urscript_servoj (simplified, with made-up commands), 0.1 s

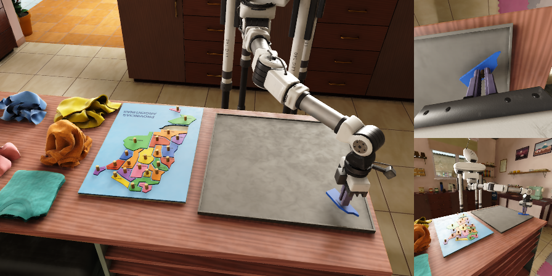R joints -19 92 -100 48 -82 84 -47, 747 465 834, 1 0 -100, 92 39 1, 9. Torso joints 601. Base. Camera 1534 376 1631, -70 -32 -64, -41 91 1
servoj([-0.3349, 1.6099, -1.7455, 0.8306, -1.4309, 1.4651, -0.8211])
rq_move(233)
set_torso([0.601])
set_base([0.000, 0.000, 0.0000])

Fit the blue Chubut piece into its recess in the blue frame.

servoj([-0.1616, 1.6580, -1.7356, 1.0925, -1.4161, 1.4651, -0.5994])
rq_move(254)
set_base([0.000, 0.000, -0.0001])
